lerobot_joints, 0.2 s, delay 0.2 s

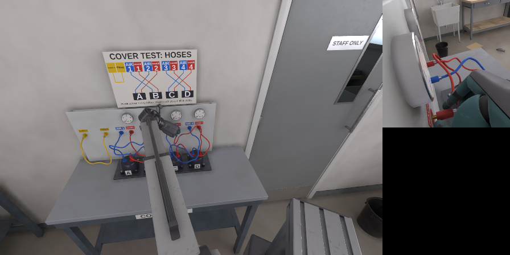R joints 46 93 211 -46 -90 151, 445 -639 1075, 13 -67 -73, -98 0 -18, 6, tips 16 32 119, 15 68 123, 6 36 86, -9 32 78, -18 32 70. Torso joints 699. Base. Head -64 35. Camera -10 91 1696, 35 -74 -58, -90 -43 0
{"j1.pos": 45.8, "j2.pos": 92.7, "j3.pos": 210.9, "j4.pos": -46.0, "j5.pos": -89.6, "j6.pos": 151.3, "grip.pos": 6, "thumb_x.pos": 15.9, "thumb_y.pos": 31.5, "thumb_z.pos": 119.4, "index_x.pos": 14.9, "index_y.pos": 68.4, "index_z.pos": 122.9, "middle_x.pos": 6.3, "middle_y.pos": 36.2, "middle_z.pos": 86.4, "ring_x.pos": -8.5, "ring_y.pos": 31.5, "ring_z.pos": 78.0, "little_x.pos": -18.3, "little_y.pos": 31.5, "little_z.pos": 70.1, "t1.pos": 698.8, "forward.pos": 0.0, "left.pos": 0.0, "turn_left.pos": 0.0, "pan.pos": -64.3, "tilt.pos": 35.2}

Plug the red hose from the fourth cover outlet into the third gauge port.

{"j1.pos": 45.8, "j2.pos": 94.2, "j3.pos": 205.0, "j4.pos": -45.9, "j5.pos": -90.4, "j6.pos": 150.4, "grip.pos": 25, "thumb_x.pos": 18.9, "thumb_y.pos": 13.5, "thumb_z.pos": 124.4, "index_x.pos": 15.5, "index_y.pos": 67.3, "index_z.pos": 123.0, "middle_x.pos": 6.3, "middle_y.pos": 36.1, "middle_z.pos": 86.5, "ring_x.pos": -8.7, "ring_y.pos": 31.9, "ring_z.pos": 78.4, "little_x.pos": -17.9, "little_y.pos": 31.8, "little_z.pos": 70.4, "t1.pos": 698.8, "forward.pos": -0.1, "left.pos": 0.1, "turn_left.pos": 0.0, "pan.pos": -64.3, "tilt.pos": 35.2}
